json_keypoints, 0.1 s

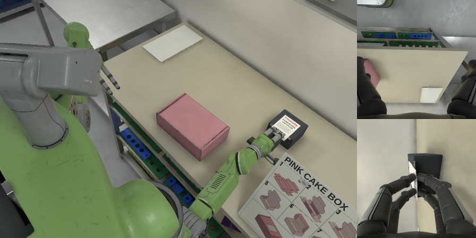R 763 -115 956, 97 2 -24, -24 -1 -97, 0, tips 18 -8 147, 18 7 147, -18 7 147, -18 -8 147. L 371 520 1037, 21 0 -98, 0 100 0, 126, tips 18 101 127, 18 -102 129, -18 -101 129, -18 101 129. Base. Camera -6 -370 1958, 41 45 -79, 75 -66 2
{"right": {"points": [646.5, -117.5, 985.2, 765.3, -115.3, 965.9, 760.5, -115.5, 946.5], "thumb": [18.5, -8.2, 146.6], "index": [18.4, 6.7, 147.1], "middle": [-18.4, 7.0, 147.2], "ring": [-18.4, -7.5, 147.4]}, "left": {"points": [346.4, 520.5, 1154.0, 371.7, 593.5, 1036.6, 371.2, 447.4, 1036.6], "thumb": [18.4, 101.3, 127.0], "index": [18.4, -102.4, 128.6], "middle": [-18.4, -101.5, 129.1], "ring": [-18.4, 101.3, 129.2]}, "base": [0.0, 0.0, 0.000]}

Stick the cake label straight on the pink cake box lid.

{"right": {"points": [646.9, -117.7, 985.3, 765.7, -115.3, 966.0, 760.9, -115.5, 946.6], "thumb": [18.5, -5.2, 144.5], "index": [18.4, -0.3, 143.1], "middle": [-18.4, 0.0, 143.2], "ring": [-18.4, 0.5, 143.4]}, "left": {"points": [346.8, 520.3, 1153.9, 372.0, 593.4, 1036.6, 371.6, 447.3, 1036.5], "index": [18.4, -102.3, 128.7], "middle": [-18.4, -101.7, 129.2], "ring": [-18.4, 101.8, 129.0]}, "base": [0.0, -0.2, 0.000]}
